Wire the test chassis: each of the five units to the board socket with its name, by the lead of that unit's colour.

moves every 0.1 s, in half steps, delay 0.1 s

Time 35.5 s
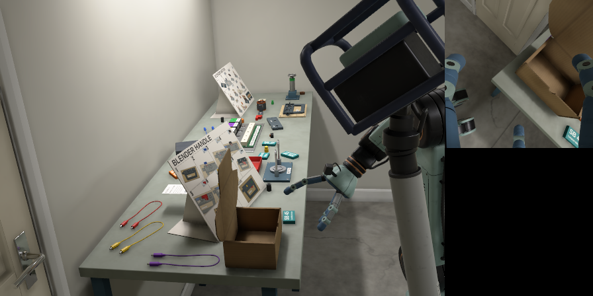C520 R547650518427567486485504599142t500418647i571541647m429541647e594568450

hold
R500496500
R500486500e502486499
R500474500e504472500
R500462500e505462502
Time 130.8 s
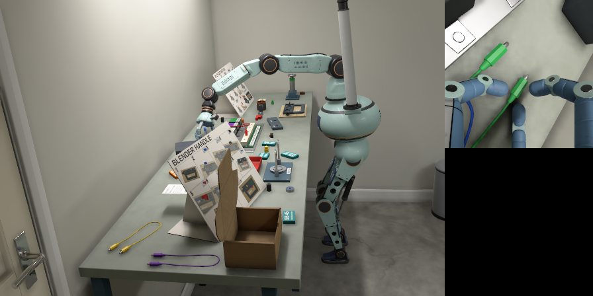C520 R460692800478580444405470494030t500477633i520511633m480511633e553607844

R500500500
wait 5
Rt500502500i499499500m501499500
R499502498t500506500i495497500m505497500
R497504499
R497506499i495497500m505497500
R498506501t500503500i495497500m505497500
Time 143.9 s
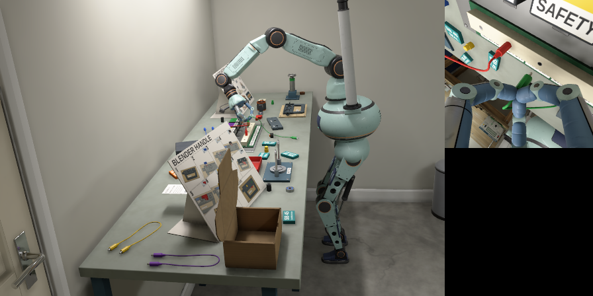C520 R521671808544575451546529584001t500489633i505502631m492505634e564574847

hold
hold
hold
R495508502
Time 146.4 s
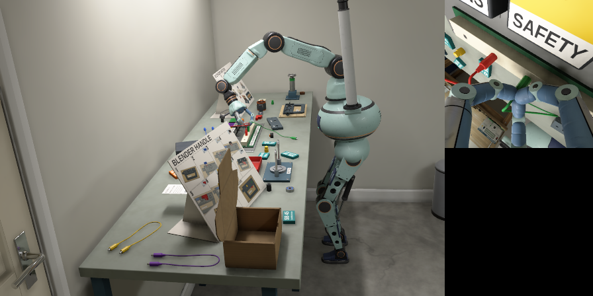C520 R520680809544575450546529584001t500489633i504501630m491505634e561580847

hold
hold
R504510498
R506510499
R506506499
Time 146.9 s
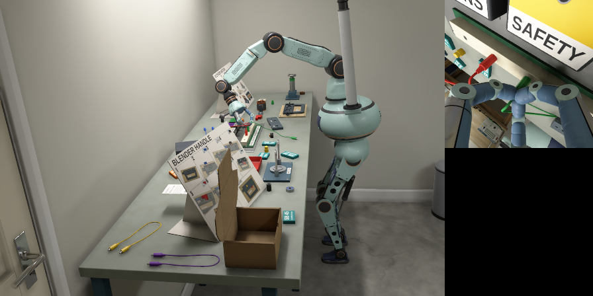C520 R520680809544575450546529584001t500489633i504501630m491505634e561580847

R504502498
R504500498
R502498499
R502496499
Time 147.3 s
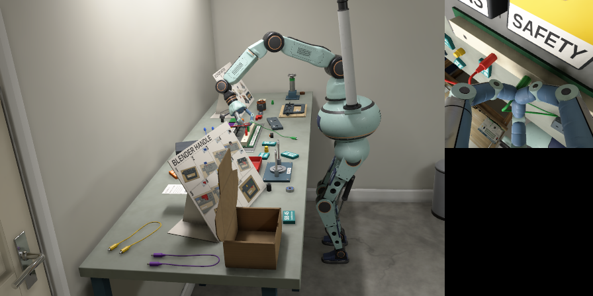C520 R520680809544575451546529584001t500489633i504501630m492505634e561579847

Ri487494489
Rt500509493i493497494m512493488
Rt500500497i503503499m501499494
Rt500493500i511507502m493503498
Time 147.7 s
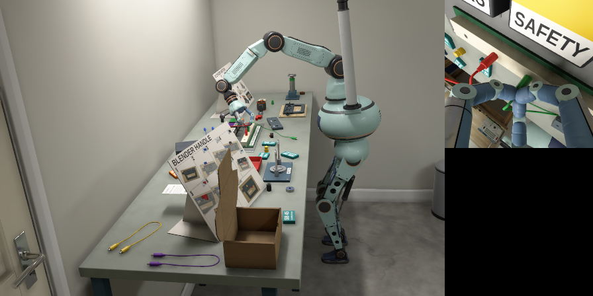C520 R520679809544575451546529584000t500489633i504502630m492505634e561579847

Rt500492500m492503499
Rt500492501
Rt500497500i504503501m496502501
hold
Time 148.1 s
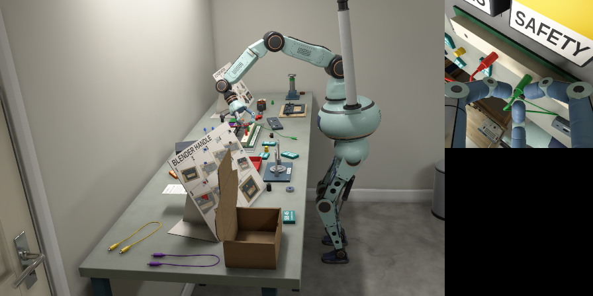C520 R520679809544575451546529584018t500481633i514508632m485508633e561579847

Rt500501500
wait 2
R500486500t500495500i505502500m496503500
R500472500
R500462500i504502500
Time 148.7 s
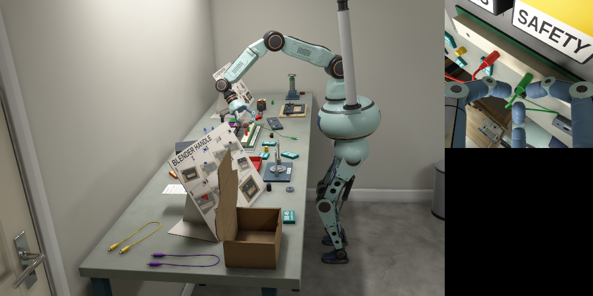C520 R520677809544575451546529584024t500480633i517510632m483510633e562578847

R502458499m498501500
R505444498498498501500
R509432496498494505500
R523436487495486513500
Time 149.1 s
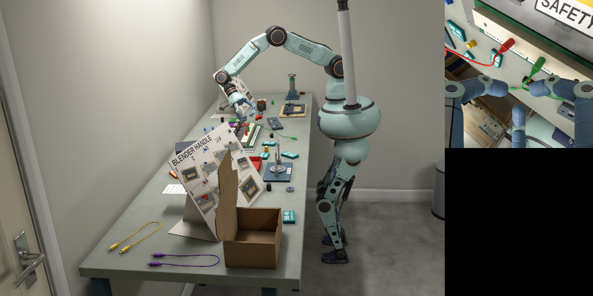C520 R521666809544575451545530584030t500477633i520511632m480512633e565572847

R537452479494480520500
R543476474494476525500
R544496476492472526500
R545510473491470524500
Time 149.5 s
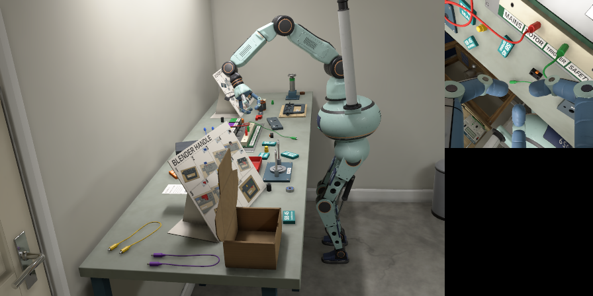C520 R528658804539580454526539589030t500477633i520511632m480512633e574560845

R545514473492470521500
R547516472492470521500
R547516472491470519500
R548516471490468518500
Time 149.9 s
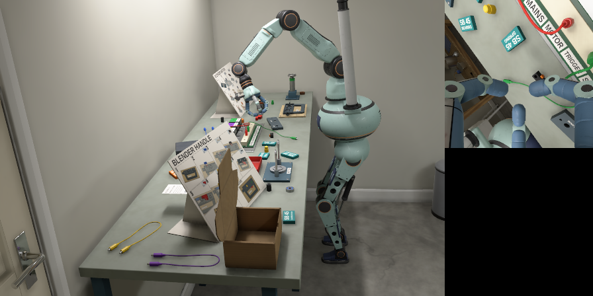C520 R538662798535583457498547588030t500477633i520511632m480512633e580554842

R548514471490468516500
R548514471491468513500
R550512470490466511500
R552512470487464510500
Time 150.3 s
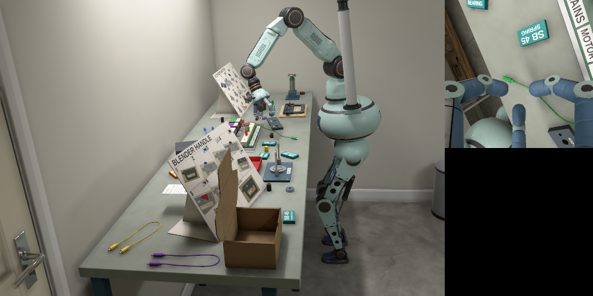C520 R549665792536584460472551581030t500477633i520511632m480512633e584551838

R551510472486466508500
R549512473487466506500
R551520472485466505500
R547538474486468502500
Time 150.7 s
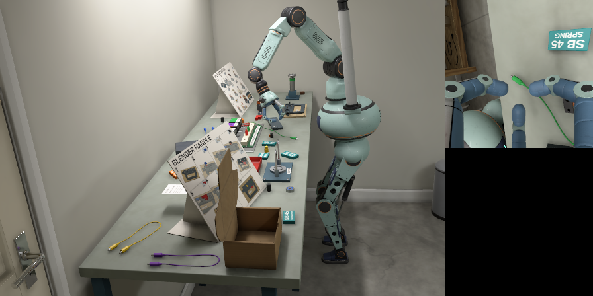C520 R561668785542582461447557563030t500477633i520511632m480512633e586550833

R540554477487474501500
R525554487492484502500
R511544495
R502526499498498501500
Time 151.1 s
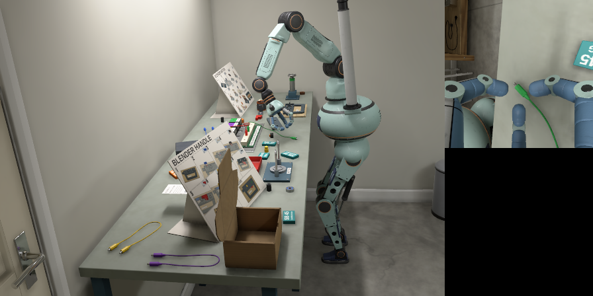C520 R567678782547580462439560551030t500477633i520511632m480512633e582555829

hold
hold
hold
R510508508
R523518516
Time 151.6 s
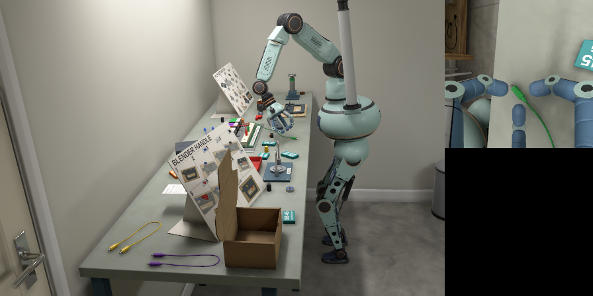C520 R567680781546580462438560551030t500477633i520511632m480512633e580557828

R529528520500502500500
R526534519
R520538515
R510534508
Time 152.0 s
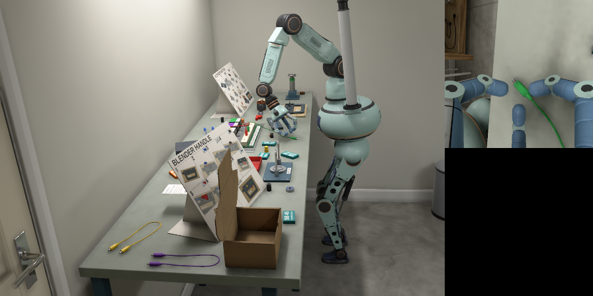C520 R573686785546580461439560551030t500477633i520511632m480512633e578559828

R503526503
R501516502
R500508500
hold
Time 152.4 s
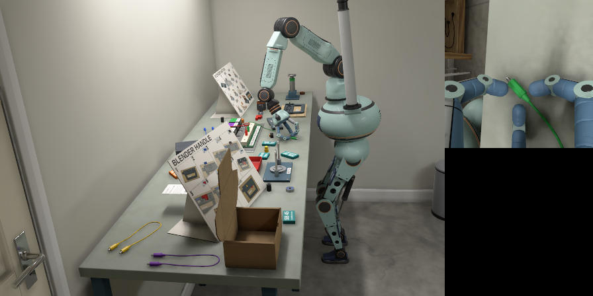C520 R574691786546580461439560551030t500477633i520511632m480512633e576561828

hold
R502502499t500506500i496498500m504498500
R502504499
R502506499i496498500m504498500
R502506499t500504500i496498500m505498500
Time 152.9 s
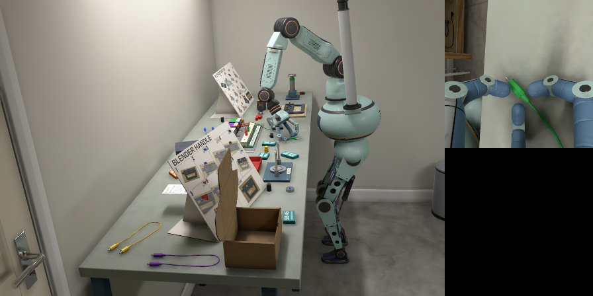C520 R574691786546580462439560551024t500481633i518510632m482509633e576562827

R504506498t500503500i496498500
R504506498499500498500t500504500i496499501m505499501
Rt500504500i496499501m504499501
Rt500504500i496499501m504499501
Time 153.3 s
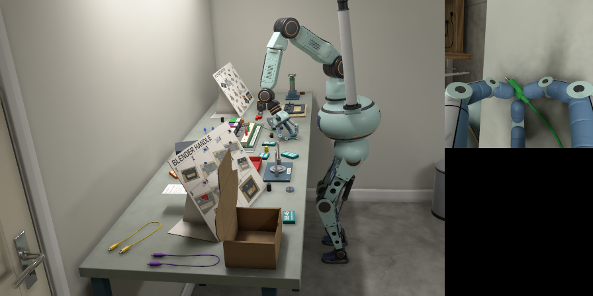C520 R575692786546580462439560551014t500485633i514506632m486506632e576562827

Rt500499500i495499500m505499500
Rt500500499i498500499m502500499
Rt500503497i495498496m505498496
R501500497t500504498i495499496m506499496
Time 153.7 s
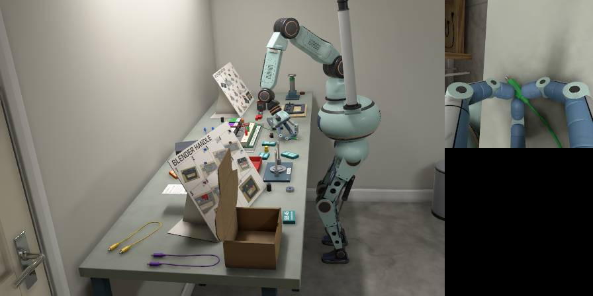C520 R575692786546580461439560551011t500485633i512505634m489505634e576562827

R502494499m505499497
R500490500
R500484500t500502500i495498497m505497497
R500478500t500503499i494497496m506497496
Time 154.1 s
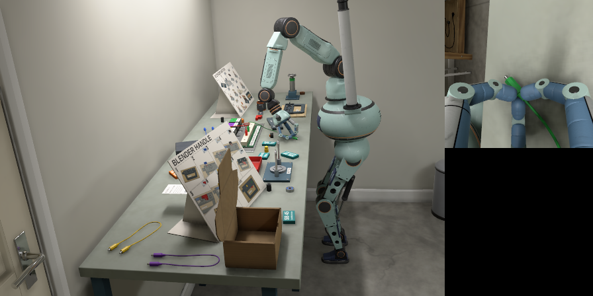C520 R575690786546580461439560551006t500489631i510505632m491505632e577560828

R500476500
R500474500i493496496m507497495
R500474500t500504498i491497495m509497494
R500484500
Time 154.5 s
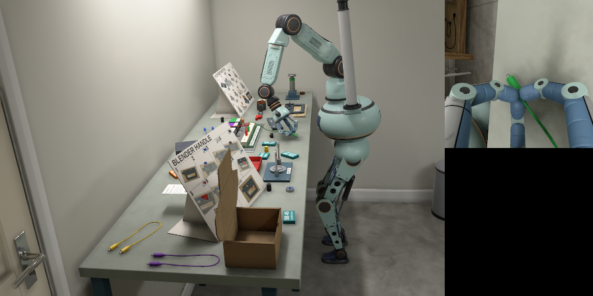C520 R575686786546580461439560551004t500491630i510504631m491503632e579558829

R500494500i491497494
Ri491496494
Ri492497495m509497495
Rt500501500i493498496m507498496
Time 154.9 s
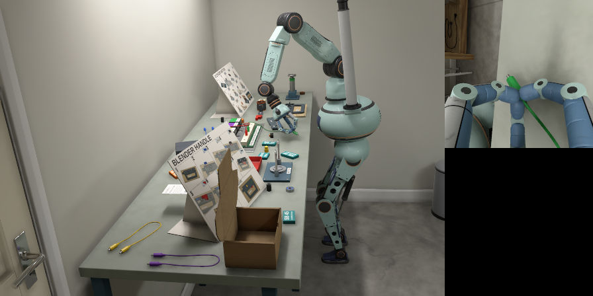C520 R575684786546580461439560551002t500492630i509504632m491503632e581556829

R500496500
R500478500m508498495
R497456503500498504500
R490434511497492512500i493497496
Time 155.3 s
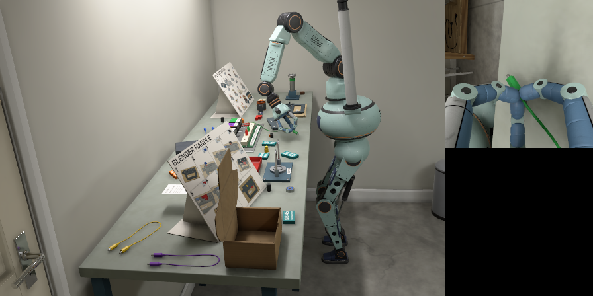C520 R575682786546580461439560551002t500492630i509504632m491503632e582555830

R483422516494488520500
R477434522492482526500
R472458526492480530500
R468476526493478532500
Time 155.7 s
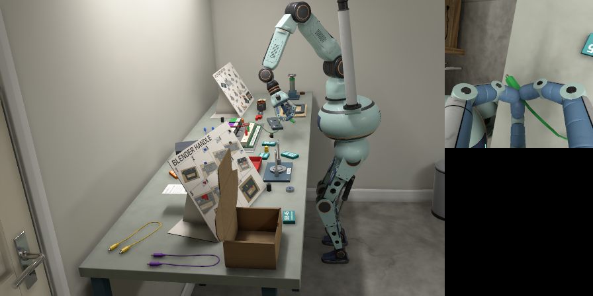C520 R571667789538584462427553543002t500492630i509504633m491503633e593544836

R470484527494478531500
R469490528496478530500
R467492528496476530500
R468496530496476530500
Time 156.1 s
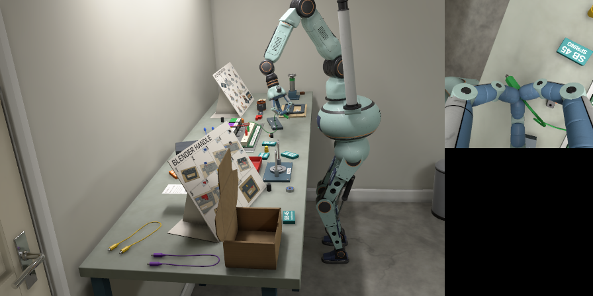C520 R564663795524590463410535528002t500492630i509504633m491503633e599539840

R466498531496476530500
R464498532498476529500
R462496533501474530500
R461494535500474529500
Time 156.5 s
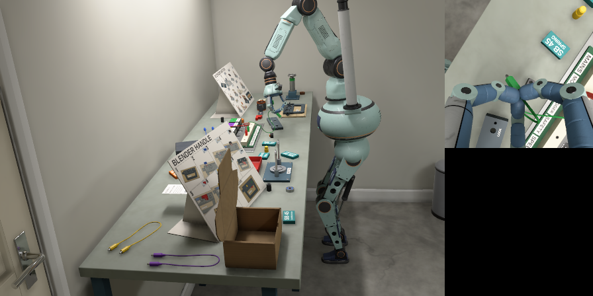C520 R555663803508593464401511507002t500492630i509504633m491503633e602537844

R460494538500474529500
R457492542500472529500
R456490542502472528500
R452488544504470527500
